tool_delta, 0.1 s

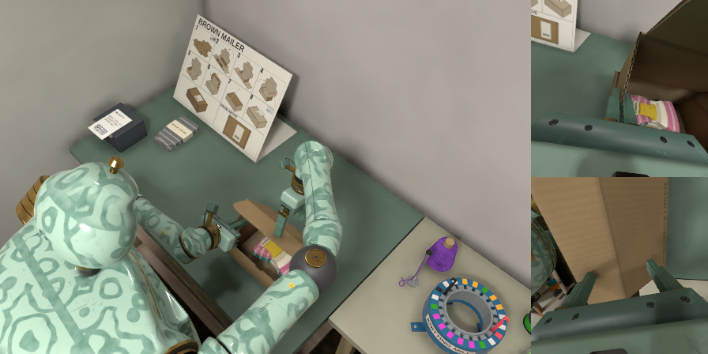R 67 1008 638, -23 94 -25, 63 34 70, 91. L -65 1122 720, 62 45 65, 73 -2 -68, 3. Base. Camera 1258, 0 79 62, 100 0 0

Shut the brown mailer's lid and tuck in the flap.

R499503531500500500499 L498499502500498500497 B500500500
